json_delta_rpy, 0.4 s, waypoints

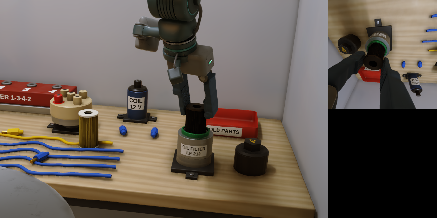R 609 -229 127, 34 -13 -93, 37 93 0, 43. Camera -271 -270 429, 94 10 -33, 12 -99 4

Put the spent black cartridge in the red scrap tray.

{"arm": {"position": {"x": 17.5, "y": -5.2, "z": 67.9}, "rotation": {"roll": 0.1, "pitch": -0.1, "yaw": 0.1}, "grip": 0.37}}
